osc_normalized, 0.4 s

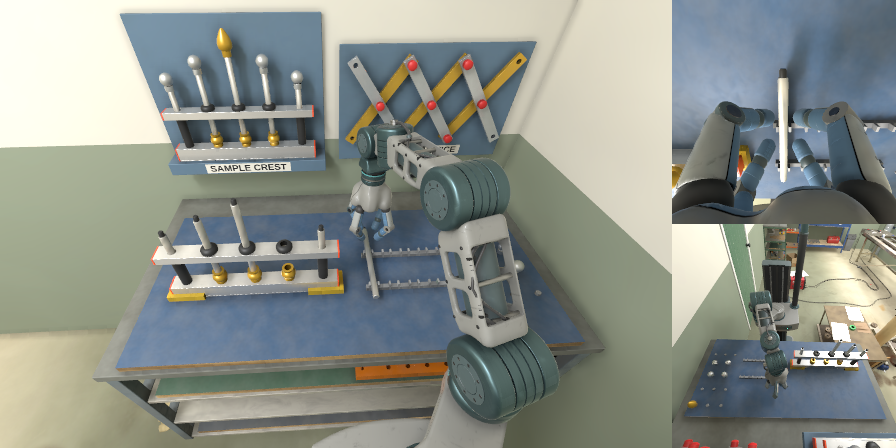R 621 28 97, -8 0 -100, -71 -70 5, 40, tips 0 -29 157, 30 0 157, 0 30 157, -30 0 157. Base. Head -4 43. Camera 23 158 683, 73 -5 -68, -6 -100 0

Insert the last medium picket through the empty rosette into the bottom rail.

[0.022, 0.001, -0.040, 0.000, 0.000, 0.000, 0.50, 0.000, 0.000, 0.000, 0.000, 0.000, 0.000, 0.000, 0.000, 0.000, 0.000, 0.000, 0.000, 0.000, 0.000, 0.000, 0.000, 0.000]
